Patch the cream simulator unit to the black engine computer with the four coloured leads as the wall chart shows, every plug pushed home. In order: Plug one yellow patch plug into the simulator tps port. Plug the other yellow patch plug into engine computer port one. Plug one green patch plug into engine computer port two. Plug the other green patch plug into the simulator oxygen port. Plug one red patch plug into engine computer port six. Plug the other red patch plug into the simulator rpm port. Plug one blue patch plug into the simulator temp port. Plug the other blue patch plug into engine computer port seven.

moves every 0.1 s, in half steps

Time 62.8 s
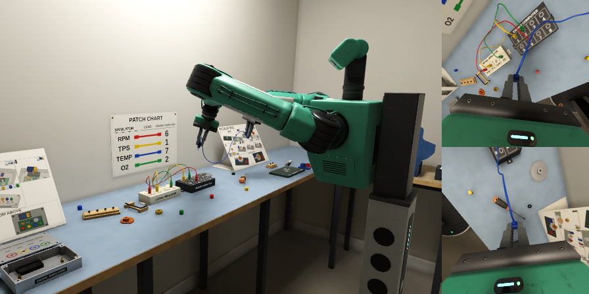C511 R537567673481598510447481582011e639518687 L475567604472596509596527509011e488497506

R398500463485510518500e425516483 L427502503525486500500
R397500463487510519500e422522480 L425502502525484500500
R397502463487510521500e429518478 L425502502525484500500
R398502463487510521500e431518474 L425500502525486502500
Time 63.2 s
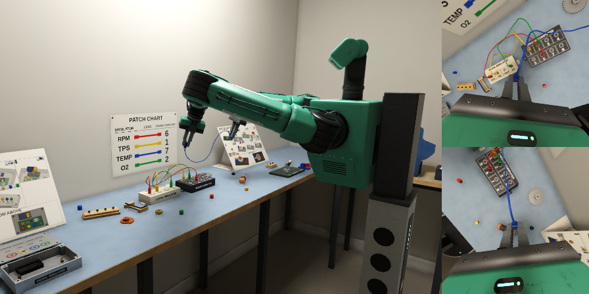C511 R517567666470595503454483587011e623521683 L461568604470593521594525523011e485502499

R398500463487510519500 L427500503523486501500
R397500463487512519500 L427500505523486500500
R398502465487512521500 L427502505525486500500
R398504463487510521500 L427506503525484500500e491528489
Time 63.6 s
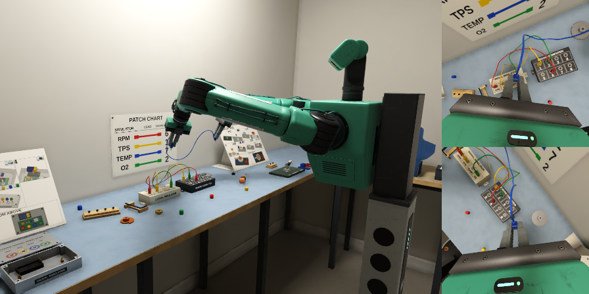C511 R492568657456590496465487593011e609525676 L443568605467588535591519538011e483509495

R401514462487510521500 L432514502525484500500e491528495
R407528462487510521500 L437526500525486502500e491534495
R431556466487512521500 L453556495523486501500e491548489
R456578468487512519500 L473578491523486501500e493548485
